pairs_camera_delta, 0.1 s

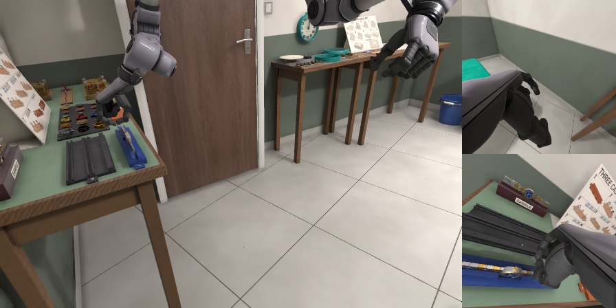R -333 -84 794, 3 89 45, -99 9 -10, 0, tips 15 40 108, 21 51 110, 5 44 71, -11 40 63, -27 38 58. L 311 -166 574, -58 68 45, 3 -53 85, 32, tips 15 -14 109, 24 -79 111, 5 -43 74, -11 -40 66, -27 -38 59. Base. Camera 1197, -6 -88 -47

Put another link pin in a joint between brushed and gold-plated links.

R: position x=+5 y=+0 z=+2 rotation rx=+0.0 ry=+0.0 rz=+0.1 grip=+1 thumb thumb_x=+1 thumb_y=+2 thumb_z=-1 index index_x=+0 index_y=-2 index_z=-1 middle middle_x=+0 middle_y=+0 middle_z=+1 ring ring_x=+0 ring_y=+0 ring_z=+1 little little_x=+0 little_y=+0 little_z=+0 | L: rotation rx=+0.0 ry=+0.0 rz=+0.0 grip=+1 thumb thumb_x=+0 thumb_y=+0 thumb_z=+0 index index_x=+0 index_y=+0 index_z=+0 middle middle_x=+0 middle_y=+0 middle_z=+0 ring ring_x=+0 ring_y=+0 ring_z=+0 little little_x=+0 little_y=+0 little_z=+0 | base forward=+0 left=+0 turn_left=+0.0
